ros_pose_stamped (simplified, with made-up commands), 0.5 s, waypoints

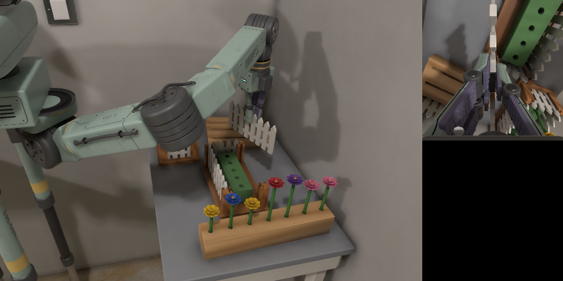R 744 43 212, 0 1 -100, -92 -39 0, 5. Camera 432 -716 662, 21 81 -55, 97 -23 3
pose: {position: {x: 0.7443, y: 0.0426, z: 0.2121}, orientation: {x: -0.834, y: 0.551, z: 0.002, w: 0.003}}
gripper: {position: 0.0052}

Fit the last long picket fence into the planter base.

pose: {position: {x: 0.7357, y: -0.0092, z: 0.2105}, orientation: {x: -0.730, y: 0.684, z: 0.001, w: -0.001}}
gripper: {position: 0.0000}
